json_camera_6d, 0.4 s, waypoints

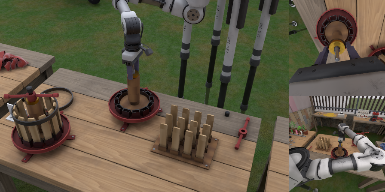R -48 -102 1390, 1 79 62, -39 57 -72, 56. Base. Camera 1016, -1 -78 -62
{"arm": {"position": [-0.048, -0.102, 1.390], "rotation": [0.921, 0.236, -0.310, -0.389, 0.570, -0.724], "gripper": 0.056}, "base": [0.000, 0.000, 0.000]}

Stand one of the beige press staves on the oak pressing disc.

{"arm": {"position": [-0.043, -0.128, 1.364], "rotation": [0.874, 0.295, -0.385, -0.485, 0.541, -0.687], "gripper": 0.056}, "base": [0.000, 0.000, 0.000]}
